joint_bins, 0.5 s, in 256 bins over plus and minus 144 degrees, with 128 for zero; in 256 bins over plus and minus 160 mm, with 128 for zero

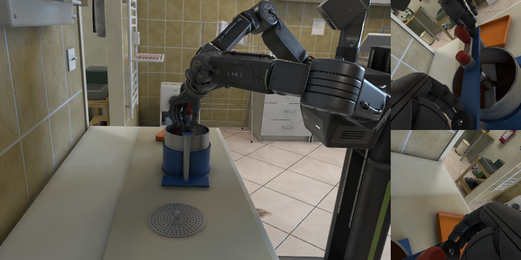R joints 138 -1 -137 90 113 -75 121, 537 -58 999, 0 0 -100, 56 -83 0, 22, tips 13 22 104, 18 57 105, 3 57 105, -10 54 102, -23 56 92. L joints 116 49 -108 100 112 -52 -9, 536 139 998, 0 0 -100, -56 83 0, 25, tips 12 -19 104, 18 -56 105, 3 -56 105, -10 -55 102, -23 -57 91. Torso joints 625. Base. Camera 538 997 1275, -3 -95 -32, -100 1 4

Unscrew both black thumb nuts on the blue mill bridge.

128 139 133 139 112 138 113 16 129 137 124 127 122 126 128 125 127 128 128 128 128 128 128 137 125 119 136 108 129 172 17 129 110 122 127 137 125 128 132 126 128 128 128 128 129 128 128 128 128 128
